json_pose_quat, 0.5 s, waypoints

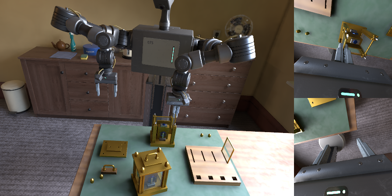R 400 -239 238, 0 0 -100, 20 -98 0, 80. L 421 142 190, 0 -1 -100, 21 -98 1, 3. Base. Camera 1280 122 765, -86 -13 -50, -19 98 7
{"right": {"position": [0.400, -0.239, 0.238], "rotation": [0.001, -0.995, -0.099, 0.000], "gripper": 0.080}, "left": {"position": [0.421, 0.142, 0.190], "rotation": [0.003, 0.995, 0.104, 0.000], "gripper": 0.003}, "base": [0.000, 0.000, 0.000]}

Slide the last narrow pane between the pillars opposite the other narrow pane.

{"right": {"position": [0.399, -0.239, 0.238]}, "left": {"position": [0.421, 0.142, 0.136], "rotation": [0.004, 0.995, 0.104, 0.001], "gripper": 0.000}}
